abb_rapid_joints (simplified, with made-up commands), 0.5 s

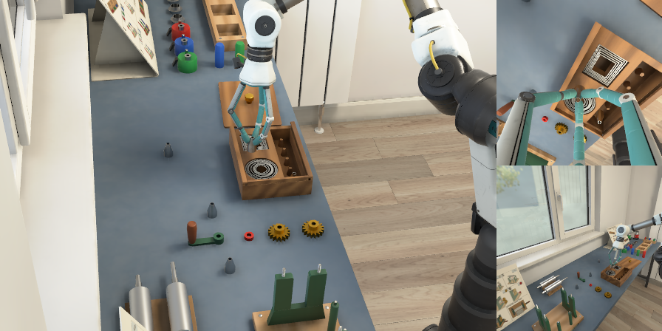R joints 50 124 -73 107 -56 58 0, 289 -556 101, 18 19 -96, -90 43 -8, 10, tips 0 -12 198, 9 5 198, -11 6 199. Torso joints 310. Base. Camera 1166 669 1287, -44 -62 -64, -83 56 3
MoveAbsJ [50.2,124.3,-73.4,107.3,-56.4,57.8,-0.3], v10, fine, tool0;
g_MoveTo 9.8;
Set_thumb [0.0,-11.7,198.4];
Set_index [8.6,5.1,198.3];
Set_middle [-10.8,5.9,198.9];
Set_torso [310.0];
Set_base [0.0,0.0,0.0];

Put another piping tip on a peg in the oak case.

MoveAbsJ [59.0,133.9,-88.2,111.2,-55.2,59.2,-21.7], v200, fine, tool0;
g_MoveTo 0.0;
Set_thumb [0.0,-1.8,195.3];
Set_index [-1.4,-1.4,194.4];
Set_middle [2.5,-4.6,192.9];
Set_base [0.0,0.1,0.0];
